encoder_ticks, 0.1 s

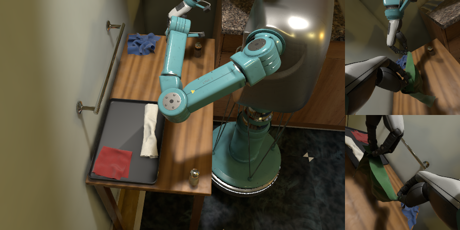R joints 105 37 -106 125 54 -59 68, 444 -62 233, 0 0 -100, 84 54 0, 0, tips 12 46 122, 19 55 126, 4 51 124. L joints 67 43 -59 130 63 -77 25, 406 87 256, 0 0 -100, -61 79 1, 0, tips 18 -45 123, 25 -56 126, 4 -51 123. Torso joints 305. Base. Camera 83 983 1107, 20 -56 -81, -94 -34 0
3242,2469,844,3468,2660,1376,2819,0,12,46,122,19,55,126,4,51,124,2813,2542,1380,3531,2769,1166,2335,0,18,-45,123,25,-56,126,4,-51,123,305,0,0,2048

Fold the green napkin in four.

3250,2467,835,3467,2663,1382,2823,0,18,65,113,20,37,118,5,47,122,2813,2542,1380,3532,2771,1168,2331,1,18,-65,113,20,-39,118,5,-47,121,305,0,0,2048
